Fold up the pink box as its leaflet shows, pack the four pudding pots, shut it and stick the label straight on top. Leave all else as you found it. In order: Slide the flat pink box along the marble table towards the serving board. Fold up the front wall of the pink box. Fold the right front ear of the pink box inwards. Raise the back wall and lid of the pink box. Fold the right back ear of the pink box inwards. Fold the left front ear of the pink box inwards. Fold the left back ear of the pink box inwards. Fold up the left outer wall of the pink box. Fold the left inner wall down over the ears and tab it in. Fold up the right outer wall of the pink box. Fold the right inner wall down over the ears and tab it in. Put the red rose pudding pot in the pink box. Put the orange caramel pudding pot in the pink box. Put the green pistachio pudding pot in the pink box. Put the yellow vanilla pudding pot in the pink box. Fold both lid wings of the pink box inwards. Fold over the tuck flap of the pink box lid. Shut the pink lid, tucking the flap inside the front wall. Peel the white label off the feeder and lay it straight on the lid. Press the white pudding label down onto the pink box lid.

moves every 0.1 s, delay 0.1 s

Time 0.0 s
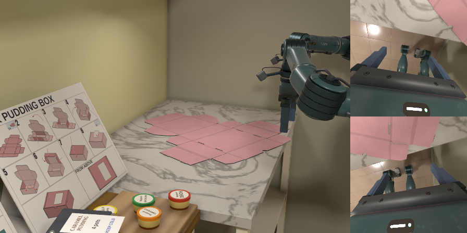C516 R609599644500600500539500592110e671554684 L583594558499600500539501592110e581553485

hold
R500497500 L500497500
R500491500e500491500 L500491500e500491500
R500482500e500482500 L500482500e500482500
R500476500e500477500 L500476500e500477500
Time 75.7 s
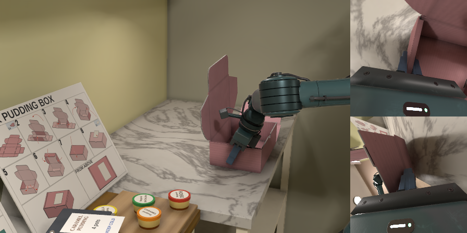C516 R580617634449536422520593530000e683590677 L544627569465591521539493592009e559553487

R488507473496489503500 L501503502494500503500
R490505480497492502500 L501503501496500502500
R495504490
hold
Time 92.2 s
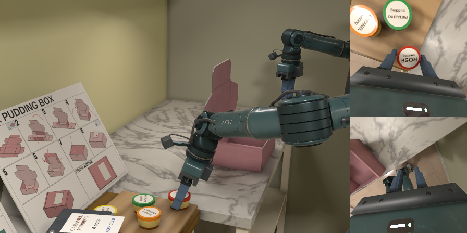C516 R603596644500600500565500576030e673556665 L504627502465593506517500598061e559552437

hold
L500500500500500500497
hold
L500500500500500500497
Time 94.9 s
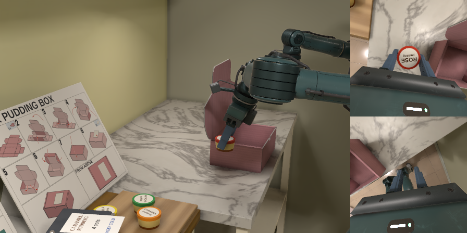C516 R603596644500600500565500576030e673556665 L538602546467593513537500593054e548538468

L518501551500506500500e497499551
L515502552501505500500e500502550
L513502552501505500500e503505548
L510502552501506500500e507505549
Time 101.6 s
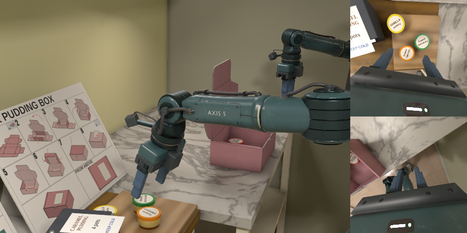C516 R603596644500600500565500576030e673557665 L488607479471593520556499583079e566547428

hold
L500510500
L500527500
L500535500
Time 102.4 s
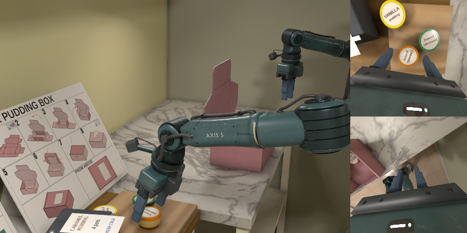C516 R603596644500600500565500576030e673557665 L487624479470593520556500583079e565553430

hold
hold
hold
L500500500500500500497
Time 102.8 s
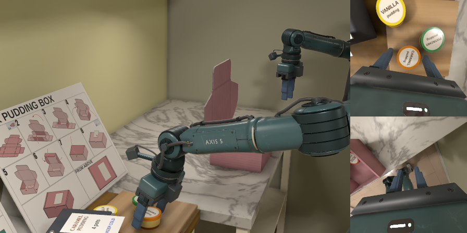C516 R603596644500600500565500576030e673557665 L487626479470593520556500583079e565553430

L500500500500500500496
hold
L500500500500500500497
hold
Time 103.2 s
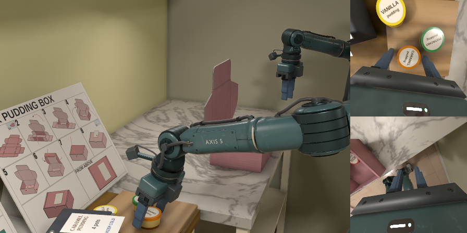C516 R603596644500600500565500576030e673557665 L487626479470593520556500583072e565553430

L500500500500500500497
hold
L500500500500500500497
hold
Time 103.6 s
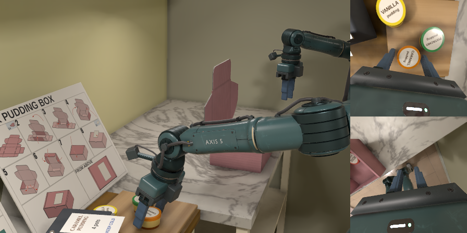C516 R603596644500600500565500576030e673557665 L487626479470593520556500583066e565553430

L500500500500500500497
hold
L500500500500500500497
hold
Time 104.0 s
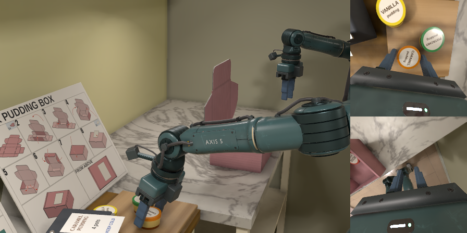C516 R603596644500600500565500576030e673557665 L487626479470593520556500583060e565553430

L500500500500500500497
hold
L500500500500500500497
hold
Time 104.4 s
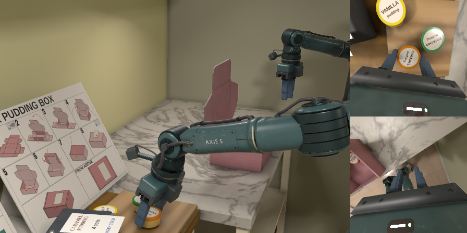C516 R603596644500600500565500576030e673557665 L487626479470593520556500583055e565553430

hold
L500500500500500500497
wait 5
L500490500
L500472500
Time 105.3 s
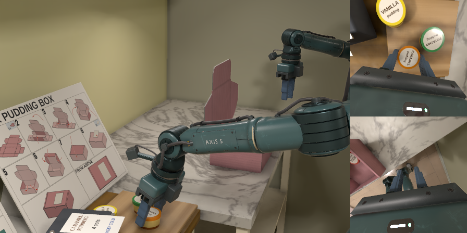C516 R603596644500600500565500576030e673557665 L487625479470593520556500583053e565553430

L501459501e505486495
L505457505e504484496
L512465514
L523478527499499500500
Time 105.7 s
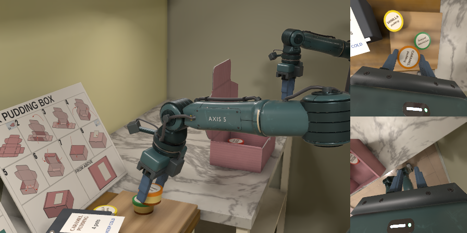C516 R603596644500600500565500576030e673556665 L490608482470593520556500583053e567547428

L531488536
L534494539500498500500
L535496540
L535497540500499500500
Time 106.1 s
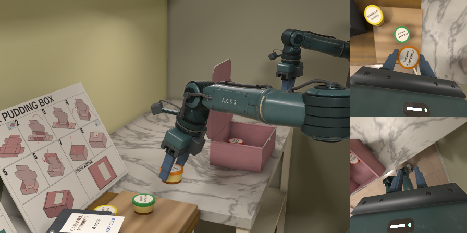C516 R603596644500600500565500576030e673556665 L504604499469593519554500584053e566546429

L534497540500498500500e490492513
L534497540
L535497540500498499500
L535497539
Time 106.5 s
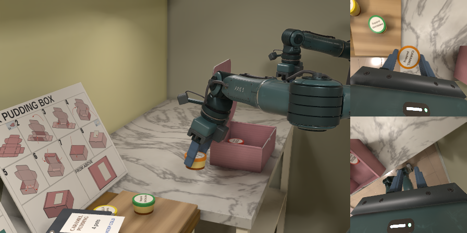C516 R603596644500600500565500576030e673556665 L518603516469593518551501586053e560543437

L534497540500498500500
L533497540e484490532
L532498542501499500500
L529498544501498499500
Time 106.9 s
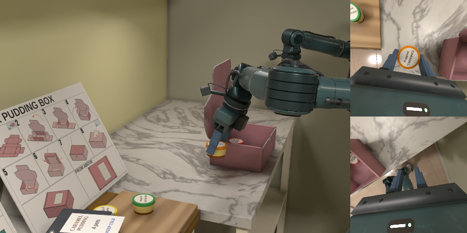C516 R603596644500600500565500576030e673557665 L532602534468593518549500587053e553540451

L526499546500498499500
L522500548e488496552
L517502549500499500500e492496553
L512503550500498500500e496498554
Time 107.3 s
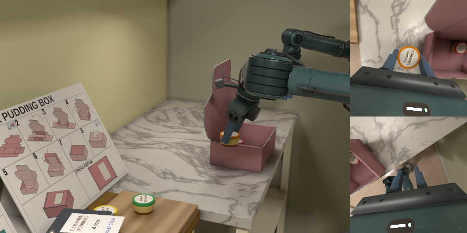C516 R603596644500600500565500576030e673556665 L541602555469593517547500588053e547538473

L508503552e500502555
L505503553501499500500e503505551
L504504552501499500500e507506551
L503505552501499500500e511507551
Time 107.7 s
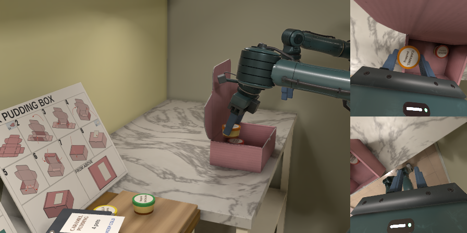C516 R603596644500600500565500576030e673556665 L543603578468594516545500589053e548540496

L502504540500499500500
L501501519
L499499504
hold
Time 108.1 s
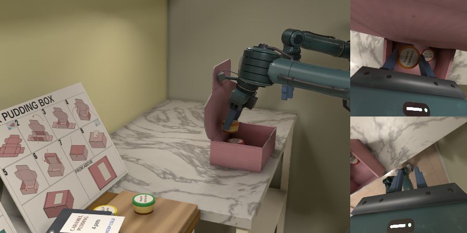C516 R603596644500600500565500576030e673556665 L544604588468594515544500590053e551541507

hold
hold
L500515499
L500530499
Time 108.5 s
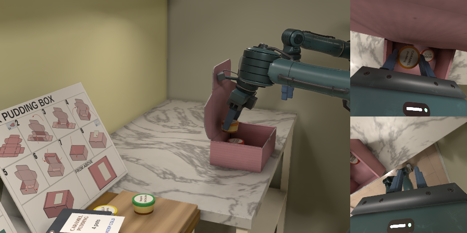C516 R603596644500600500565500576030e673556665 L543606588468593516544500590053e551543507

L501537500
L500535500
L501532500e501514504
L501526500
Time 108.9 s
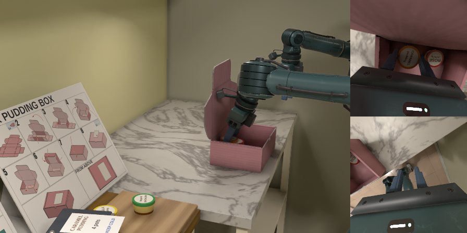C516 R603596644500600500565500576030e673556665 L544622588468594515544500590053e551551508

L500520500
L500515499501499500515
L500508500
L500502500500500500500
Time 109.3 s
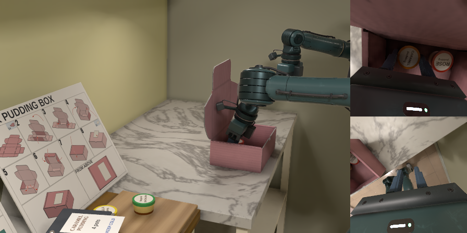C516 R603596644500600500565500576030e673556665 L544628588468593516543500590064e551554509

hold
L500500500
hold
L500497500
L500478500
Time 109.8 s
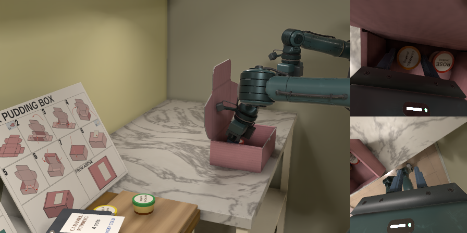C516 R603596644500600500565500576030e673556665 L544628588468593516544500590068e551554509

L500457499500500500511
L500448494e497469489
L499452486500499500500e497469485
L498466471500498500500
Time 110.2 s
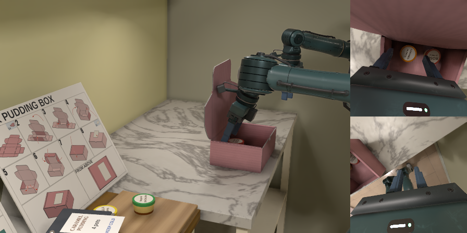C516 R603596644500600500565500576030e673556665 L544608585468593516543500590079e550543504

L497481456500497500500
L496491448500496500500
L495496447499496500500
L492498447499496500500e498495451
